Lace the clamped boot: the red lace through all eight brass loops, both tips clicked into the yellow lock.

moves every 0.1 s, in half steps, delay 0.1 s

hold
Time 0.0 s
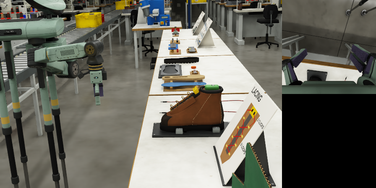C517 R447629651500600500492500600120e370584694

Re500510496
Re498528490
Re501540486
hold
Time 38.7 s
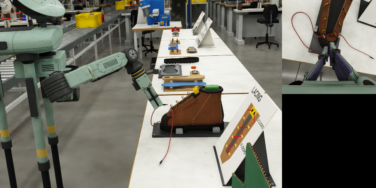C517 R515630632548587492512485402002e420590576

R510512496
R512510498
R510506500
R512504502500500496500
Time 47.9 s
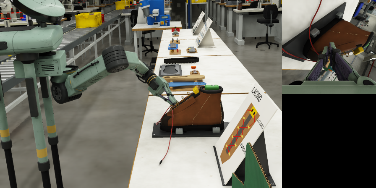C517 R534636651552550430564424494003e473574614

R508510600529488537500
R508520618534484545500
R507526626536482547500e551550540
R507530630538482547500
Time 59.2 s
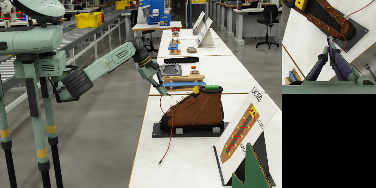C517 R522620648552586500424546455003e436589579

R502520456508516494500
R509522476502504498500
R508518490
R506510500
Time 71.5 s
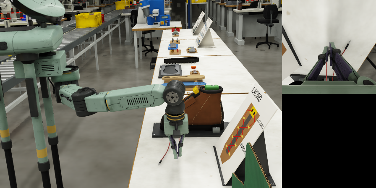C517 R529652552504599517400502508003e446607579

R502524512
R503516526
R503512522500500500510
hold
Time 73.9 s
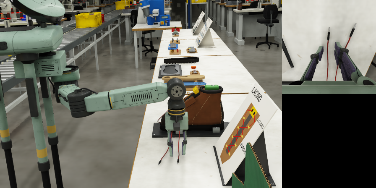C517 R530656568500600500401500510034e441608577

hold
hold
hold
hold
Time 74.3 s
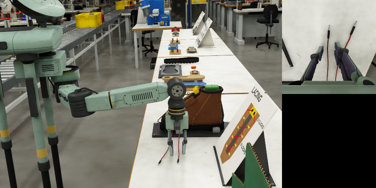C517 R531656569500600500401500510034e441607577

hold
hold
hold
R500504492500506500482
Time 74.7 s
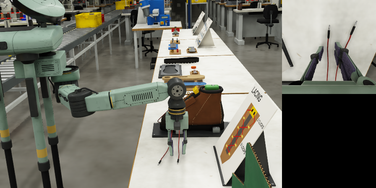C517 R531656569500600500401500510034e441607577

R503508484500510500500
R503512482500510500500
R503516486500508500500
R500514492
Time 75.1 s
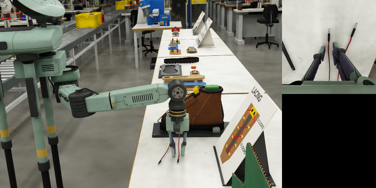C517 R531658567500600500401500515018e442608577

R500510498
hold
hold
R500502500500500500484
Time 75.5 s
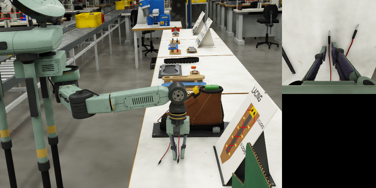C517 R531660566500600500402500517016e442609577

hold
hold
hold
hold
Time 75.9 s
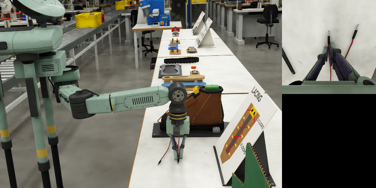C517 R531660566500600500402500517003e442609577

R500500500
hold
hold
hold
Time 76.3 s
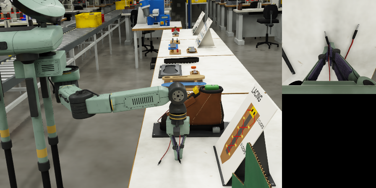C517 R531660566500600500402500517002e442609577

hold
hold
hold
hold
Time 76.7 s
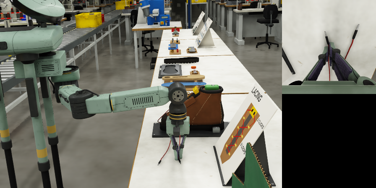C517 R531660566500600500402500517002e442609577

hold
R500486502500494500500
R500468506500486500500
R499440518500468498500
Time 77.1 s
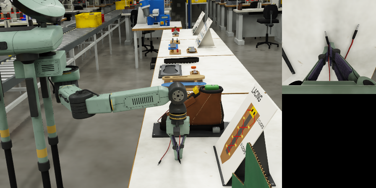C517 R531659566500600500401500516002e442609577

R497418530498448498500
R494410540498432494500
R494414552498424492500
R494420564496420488500
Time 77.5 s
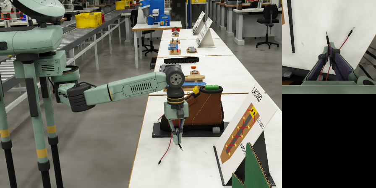C517 R530642573504600500403504475002e439600578

R491426574493416484500
R489438580491420482500e466498491
R489444586487420477500
R491454590483422475500
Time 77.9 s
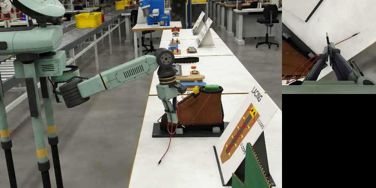C517 R528628586515599499430510430002e435597577

R493464590481426471500
R493470592477426467500
R493476590471430465500
R495484588467436465500
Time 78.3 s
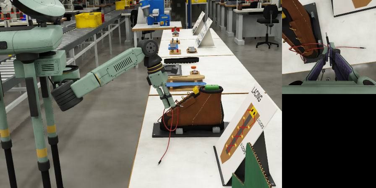C517 R526620605536593498480506402002e428599574

R497490588465440463500
R499498578471454469500
R501506572477468475500
R508514554487482485500
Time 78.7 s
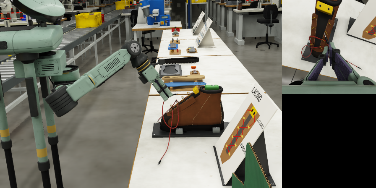C517 R525617623560580497520482404002e423604573

R513520535
R513520517500498500500
R510516504
R506508498
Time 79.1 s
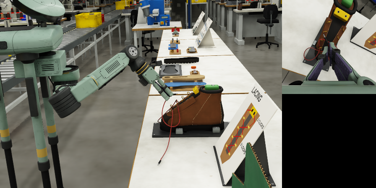C517 R527621631565576497526475407002e426604573

R502504498
hold
hold
R500500500
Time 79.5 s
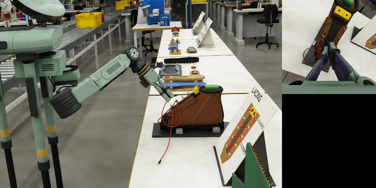C517 R527622631565576498526475407002e427605573

hold
hold
hold
hold
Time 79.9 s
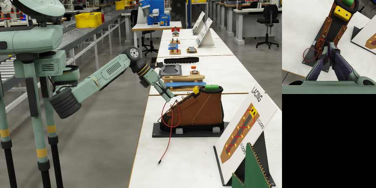C517 R527622631565576498526475407002e427605573

hold
R502500502506512508500
R502498502511524516500
R504500502513526519500
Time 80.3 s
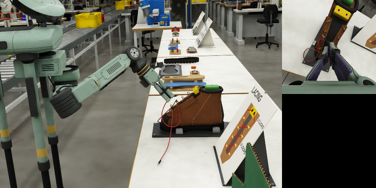C517 R527622631563577497524477406002e428604573

R506502502511524516500
R504504500508516510500
R502502500504510506500
hold
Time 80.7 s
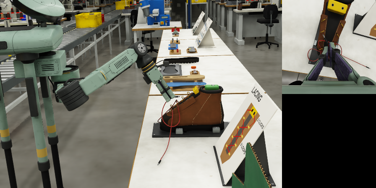C517 R528622632553585494510486401002e434599576

hold
hold
hold
R500500500502500500500
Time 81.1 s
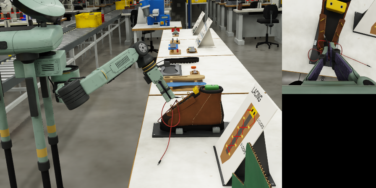C517 R528622632552585493508487401002e435598576

R500502502
R500502504
R502504506
R506504504
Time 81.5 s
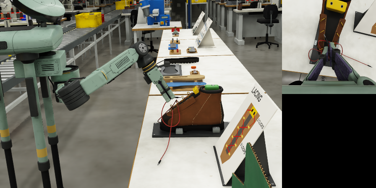C517 R528623632552585494508488401002e435599576

R510504502500500498500
R512506502500500492500
R514508505501498486500
R514510507501498480500
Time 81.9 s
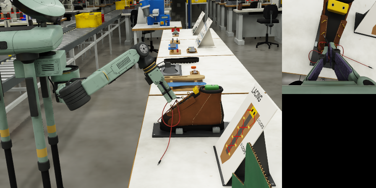C517 R530624633554584494508488401002e436599576

R514508505501496484500
R514504501496494496500
R512500498492492512500
R512498498487492524500
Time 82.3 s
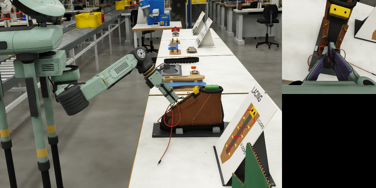C517 R533625634562579495510486401002e434603575

R510498500483490529500
R510496500483488531500
R508496500483488529500
R508496502483492527500
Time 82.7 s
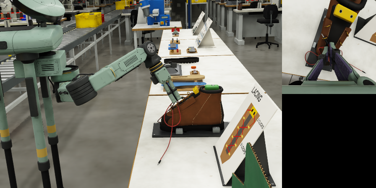C517 R535625634546588490520479404002e443594580

R506498502483494523500
R506496504485494523500
R508498502489496518500
R512498502498502508500
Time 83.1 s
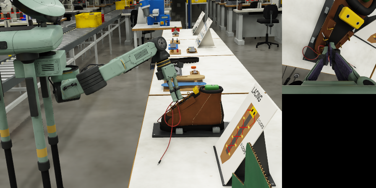C517 R537624634530594481530472409002e452587587

R512498502500502500500
R512496502496492498500
R508498502492484496500
R506500502490482496500
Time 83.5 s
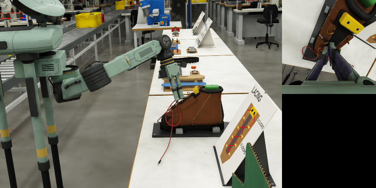C517 R539623635527594479533471410002e455586590

R504500500488482498500
R504498500488482498500
R502498502492486498500e498504498
hold
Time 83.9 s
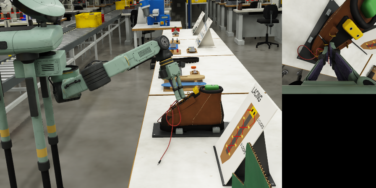C517 R540623635532591476543463418002e455585590

R500500500500498500500
hold
hold
R500500500500500500510
hold
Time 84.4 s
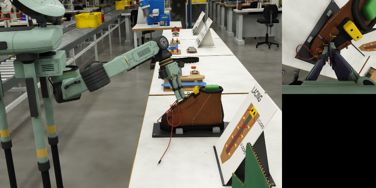C517 R540623635534591476546462420002e455586589

hold
hold
hold
hold
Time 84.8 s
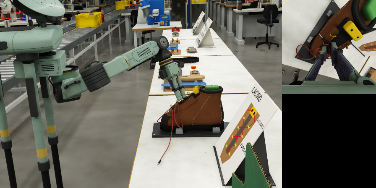C517 R540623635534591476546462420012e455586589

R498498502
R494492502
R490486502498492498500
R490486500492480498500
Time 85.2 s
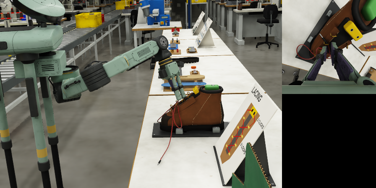C517 R539622635534591476546461420012e454585589

R492492500488468496500
R494494500486458493500
R494496498484452491500
R496496498482450491500
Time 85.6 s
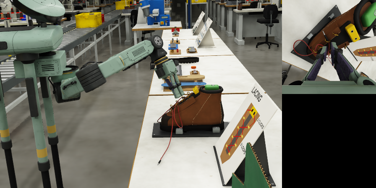C517 R538620635544587478562453438012e448587585

R496498500486456493500
R498498500488466496500
R498498500492476496500
R498498500496486498500
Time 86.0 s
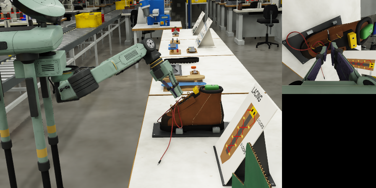C517 R537620635553583483574445461012e443589582

R500500500498494498500
hold
R500500500500500500500
hold
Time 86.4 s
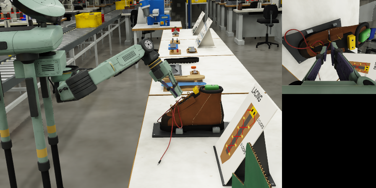C517 R537619635555582484575443467012e442590581

R500500500
hold
hold
R504502510492502498512
R507506522482508497500
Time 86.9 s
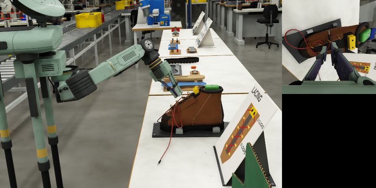C517 R537619635555582484575443467012e442590581

R512510541472512497500e560462542
R516512549464516495500e590472559
R518512555458520492500e601468578
R518512555456520492500e599458594
